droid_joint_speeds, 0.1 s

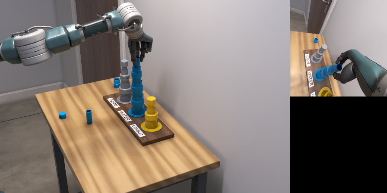R joints -12 106 14 57 128 -73 -45, 466 -617 247, -1 1 -100, 96 26 -1, 29, tips 15 24 124, 24 69 125, 6 68 125, -10 43 56, -22 41 52. Torso joints 575. Base. Camera -598 -1414 796, 72 51 -47, 58 -82 -1

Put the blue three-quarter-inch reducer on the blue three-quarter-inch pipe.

[0.00, 0.00, 0.00, 0.00, 0.00, 0.00, 0.00, 0.58, 0.000, 0.000, 0.000, 0.000, 0.000, 0.000, 0.000, 0.000, 0.000, 0.000, -0.005, 0.015, 0.004, -0.013, 0.021, 0.000, 0.000, 0.000, 0.00]
